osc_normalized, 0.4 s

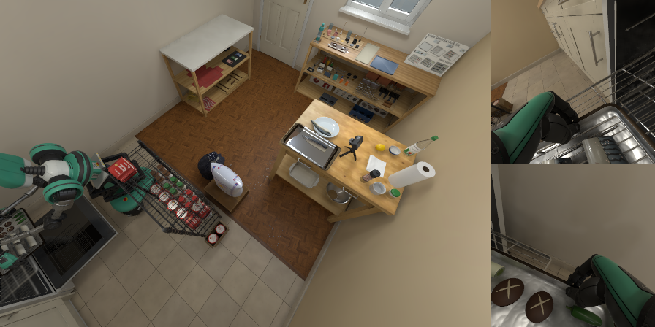R 721 -113 620, 27 -7 -96, 15 -98 12, 0, tips 16 40 124, 22 52 126, 5 53 125, -13 53 122, -28 53 109. L 752 317 619, 24 1 -97, 14 -99 3, 0, tips 15 -40 124, 21 -53 125, 3 -52 123, -13 -52 121, -28 -50 109. Base. Camera -618 1292 2077, -30 -32 -90, -76 65 2

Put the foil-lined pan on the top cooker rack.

[0.000, 0.000, 0.000, 0.000, 0.000, 0.000, 0.99, 0.000, 0.000, 0.000, 0.000, 0.000, 0.000, 0.000, 0.000, 0.000, 0.000, 0.000, 0.000, 0.000, 0.000, 0.000, 0.000, 0.000, 0.000, 0.000, 0.000, 0.000, 1.00, 0.000, 0.000, 0.000, 0.000, 0.000, 0.000, 0.000, 0.000, 0.000, 0.000, 0.000, 0.000, 0.000, 0.000, 0.000, 0.240, 0.063, 0.003]
